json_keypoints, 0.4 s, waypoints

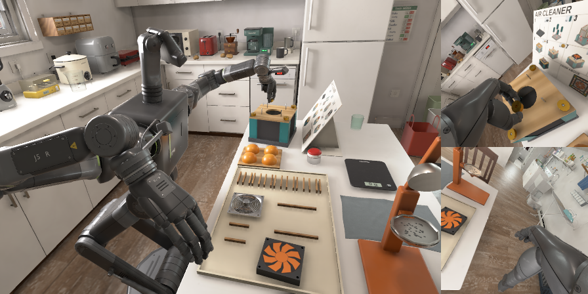R 274 -456 1068, 0 0 -100, 94 -35 0, 96, tips 15 -12 123, 21 106 124, 4 106 125, -13 107 122, -28 104 102. L 394 565 993, 0 0 -100, -22 -98 0, 20, tips 16 -29 124, 24 -65 126, 6 -64 125, -10 -43 56, -22 -42 51. Base. Camera 444 -799 1452, -21 86 -47, 98 20 -6
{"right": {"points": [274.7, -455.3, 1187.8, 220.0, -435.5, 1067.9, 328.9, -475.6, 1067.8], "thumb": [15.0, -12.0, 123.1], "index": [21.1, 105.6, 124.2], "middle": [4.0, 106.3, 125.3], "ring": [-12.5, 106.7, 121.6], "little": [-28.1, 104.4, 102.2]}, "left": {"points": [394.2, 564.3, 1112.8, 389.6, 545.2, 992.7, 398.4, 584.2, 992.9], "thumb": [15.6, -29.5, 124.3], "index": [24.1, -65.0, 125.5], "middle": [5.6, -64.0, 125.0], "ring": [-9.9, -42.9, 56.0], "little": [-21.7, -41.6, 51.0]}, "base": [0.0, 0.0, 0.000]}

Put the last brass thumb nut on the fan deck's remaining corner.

{"right": {"points": [275.0, -456.0, 1187.6, 220.2, -436.6, 1067.7, 329.5, -475.3, 1067.5]}, "left": {"points": [381.0, 615.0, 1110.4, 382.2, 602.2, 990.4, 379.9, 627.5, 990.4], "thumb": [16.2, -43.4, 120.3], "index": [22.8, -57.5, 123.5], "middle": [6.3, -57.4, 122.2], "ring": [-10.0, -43.2, 55.8], "little": [-21.3, -41.6, 51.0]}}
